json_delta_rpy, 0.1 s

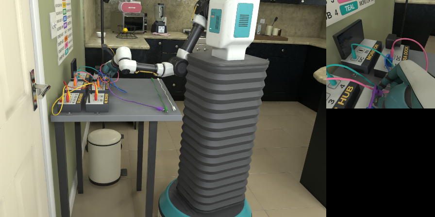R 543 -361 918, 56 -17 -81, -29 -96 0, 0, tips 15 37 124, 17 58 126, 6 45 63, -10 41 56, -22 41 51. Base. Camera 943 1206 1338, -43 -84 -34, -90 44 6

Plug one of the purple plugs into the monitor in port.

{"arm": {"position": {"x": 0.7, "y": -0.2, "z": 1.8}, "ring": {"ring_x": -0.9, "ring_y": 1.8, "ring_z": -0.4}}}
